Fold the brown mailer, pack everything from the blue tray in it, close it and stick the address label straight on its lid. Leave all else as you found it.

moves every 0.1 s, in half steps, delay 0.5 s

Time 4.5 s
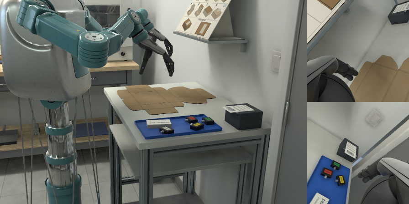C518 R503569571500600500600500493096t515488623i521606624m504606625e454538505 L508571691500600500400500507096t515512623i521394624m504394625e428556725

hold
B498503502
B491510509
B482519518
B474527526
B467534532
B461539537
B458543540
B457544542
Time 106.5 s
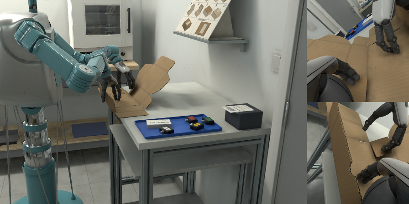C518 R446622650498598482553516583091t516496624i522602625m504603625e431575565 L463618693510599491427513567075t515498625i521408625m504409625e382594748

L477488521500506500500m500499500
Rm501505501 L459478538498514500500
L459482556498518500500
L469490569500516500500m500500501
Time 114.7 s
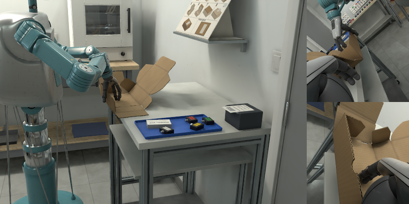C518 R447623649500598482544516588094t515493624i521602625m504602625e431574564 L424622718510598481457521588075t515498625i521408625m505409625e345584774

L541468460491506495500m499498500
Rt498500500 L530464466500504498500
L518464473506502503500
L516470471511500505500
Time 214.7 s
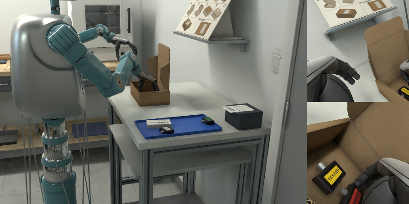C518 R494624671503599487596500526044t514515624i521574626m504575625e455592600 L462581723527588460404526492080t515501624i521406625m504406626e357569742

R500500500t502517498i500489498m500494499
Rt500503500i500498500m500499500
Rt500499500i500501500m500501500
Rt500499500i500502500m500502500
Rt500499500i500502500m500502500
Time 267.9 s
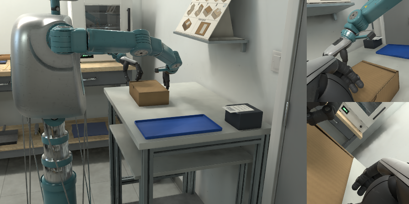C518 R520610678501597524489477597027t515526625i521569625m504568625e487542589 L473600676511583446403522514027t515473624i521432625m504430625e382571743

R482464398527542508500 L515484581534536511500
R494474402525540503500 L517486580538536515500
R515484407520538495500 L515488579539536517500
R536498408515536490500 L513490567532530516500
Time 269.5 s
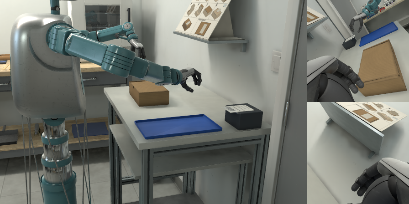C518 R548592602551575542557434548026t515526624i521567626m504568625e472549513 L476588723497598478431514571031t515476625i521431625m504430626e395560744

R535570475506514485500
R526574496504506485500e521550548
R523558507503502490500
R515530506501500494500
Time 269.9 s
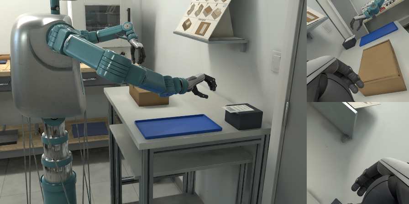C518 R561593583570565531558424528026t515526624i521567626m504568625e470553511 L476588723498598478431514571031t515476625i521431625m504430626e394560744

R505512503
hold
hold
R515502504t500502500i500496500m500498500
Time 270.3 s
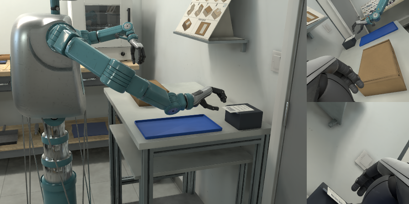C518 R570605575579555526553417517026t515526624i521567626m504568625e472562518 L476588723497598478431514571031t515476625i521431625m504430626e394560744

R527502508t500505500i500493500m500495500
R534502511
R532500510t500505500i500493499m500495500
R519500507t500504500i500493500m500495500
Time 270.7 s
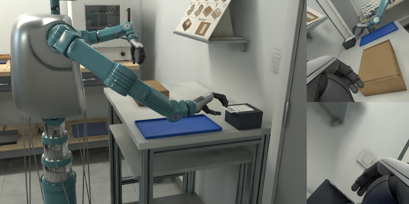C518 R572608576581553526550415516026t515526624i521567626m504568625e474565522 L476588723498598478431514571031t515476625i521431625m504430626e394560744

Rt500504500i500494500m500495500
Rt500504500i500494500m500495500
Rt500504500i500495499m500495500
Rt500505500m500495500
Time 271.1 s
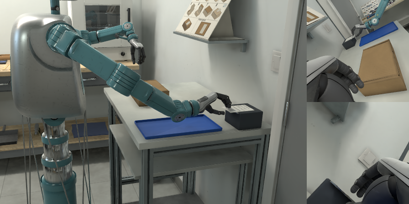C518 R577609577581553526550415516018t515530624i521561626m504564625e476566526 L476588723497598478431514571031t515476625i521431625m504430626e394560744

Rt500501500i500499500m500495500
Rt500503499i500497499m500499499
Rt501510496i499491497m500498498
Rt502518493i499487494m500496497
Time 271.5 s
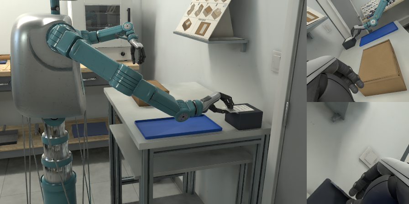C518 R579609578581553526550415516007t515534624i521554626m504558625e477567528 L476588723497598478431514571031t515476625i521431625m504430626e394560744

Rt502518493i499486494
Ri499485494m500495498
hold
Rt501515494
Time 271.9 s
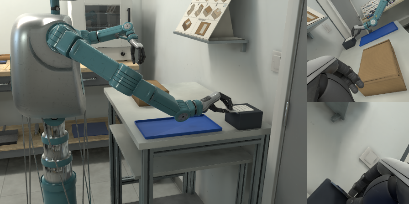C518 R579609578581553526550415516002t515536625i521553626m504553626e477567528 L476588723497598478431514571031t515476625i521431625m504430626e394560744

Ri498486493
Rt501516494
R498504500
R496494501
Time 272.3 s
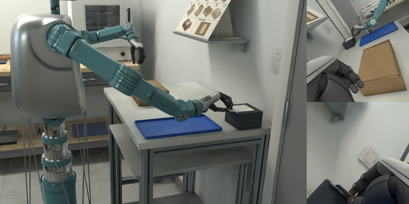C518 R579608578581552526550415516000t516540623i522552626m504553624e477567528 L476588723498598478431514571031t515476625i521431625m504430626e394560744

R492482499
R488474498
R485468496
R489468495
R489470495
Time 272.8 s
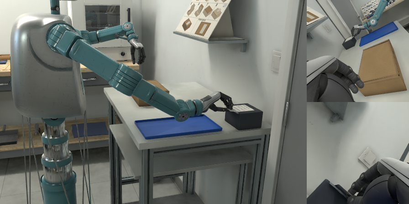C518 R579608578581552526550415516000t516540623i524551625m504552624e477567528 L476588723497598478431514571031t515476625i521431625m504430626e394560744

R488472498
R487470496
R485458494e492472475
R481446497
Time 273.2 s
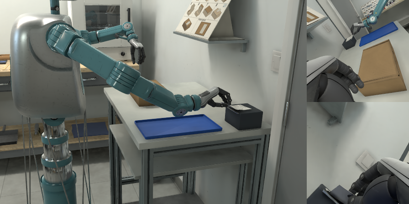C518 R577602578581553526550415516000t516540623i523549625m504553625e476564524 L476588723498598478431514571031t515476625i521431625m504430626e394560744

R473444508
R465450525
R455460551
R443468571
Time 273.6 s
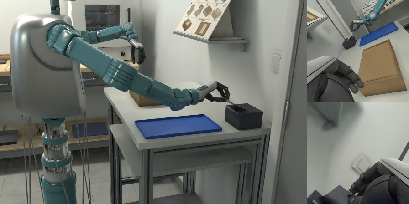C518 R574596577581553526550415516000t515540623i523549625m504553625e474561519 L476588723497598478431514571031t515476625i521431625m504430626e394560744

R437478582e514498516
R437486584t503515494i496487494m501494497e520502526
R437490586500498500500e523512535
R437496584e524518539
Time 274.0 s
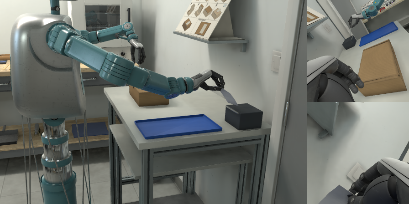C518 R566584582581553526550415516000t515540623i523549625m504553625e471554513 L476588723498598478431514571031t515476625i521431625m504430626e394560744

R437496584i501488495m500496497e525522547
R435496586e526524555
R435496586e527524561
R435496584500498500500e524528567
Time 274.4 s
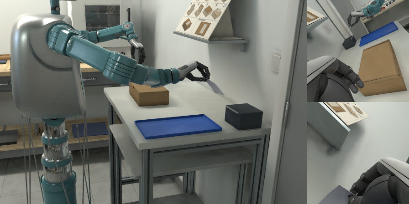C518 R554580598581553526550415516000t515541623i520550625m504552625e474554516 L476588723497598478431514571031t515476625i521431625m504430626e394560744

R437494584e522526574
R437496584e520526582
R435496586e514526589
R435496586e509524592
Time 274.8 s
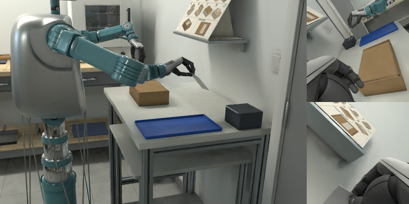C518 R539579618580553526550415517000t514540623i519550625m505552624e481560530 L476588723497598478431514571031t515476625i521431625m504430626e395560744

R435496584500498500500e503522594
R435496584e497522595
R435500584e488522599
R437506584e481520598
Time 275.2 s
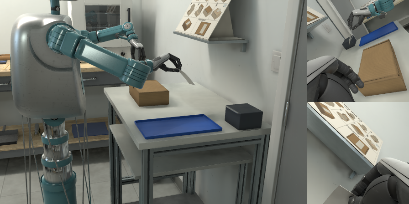C518 R527578634580553527550415517000t514540623i519550625m504552624e484564542 L476588723497598478431514571031t515476625i521431625m504430626e395560744

R435510584e473520597
R437514582500498500500e466518592
R449512568e468514573
R463508550t505515494i501487494m500497499e475508552
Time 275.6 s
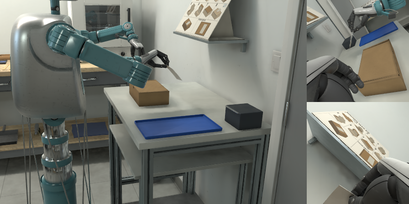C518 R512578655580553528550415517000t514540623i519550625m504552624e485571568 L476588723497598478431514571031t515476625i521431625m504430626e395560744

R480504527 L500500500
hold
hold
R500500498
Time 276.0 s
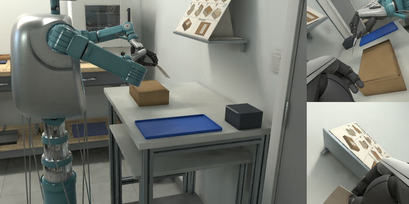C518 R500580670580553528550415518000t514540623i519550625m504552624e480574583 L476588723497598478431514571031t515476625i521431625m504430626e395560744

B499501499
B493504492
B484509481
B479512474
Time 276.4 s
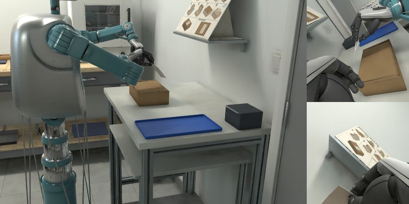C518 R497581675580553528550415518000t515540623i521550625m504553624e476575591 L476588723497598478431514571031t515476625i521431625m504430626e394560744

B483509480
hold
hold
hold
